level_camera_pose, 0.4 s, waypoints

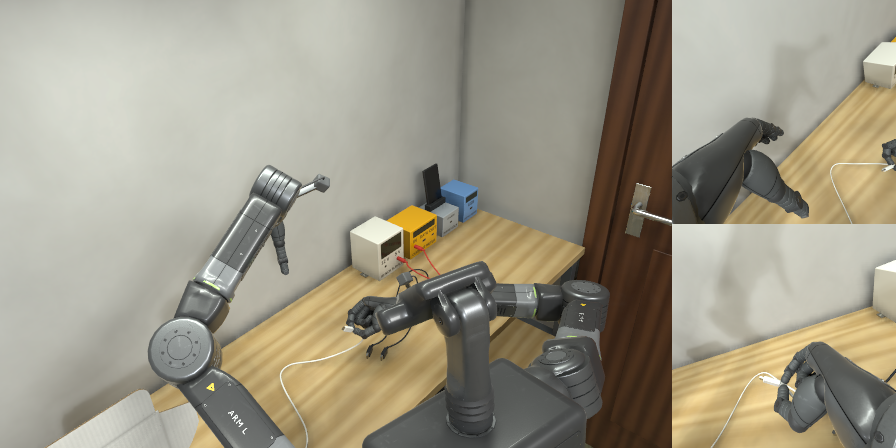R -32 910 1015, -74 53 -42, -47 4 88, 0, tips 17 36 106, 19 53 108, 7 44 63, -10 42 56, -22 42 51. L -179 648 967, 0 100 0, 54 0 -84, 96, tips 15 12 123, 21 -106 124, 4 -106 125, -13 -107 122, -28 -104 102. Base. Camera 1012, -4 52 86, 100 7 0
R492727504426553458453504588000t500500500i500500500m500500500r500500500l500500500 L455662492500600500554500416096t500500500i500500500m500500500r500500500l500500500 B500500500

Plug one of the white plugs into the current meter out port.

R492728504426553458453504588000t501506496i501493495l501499501
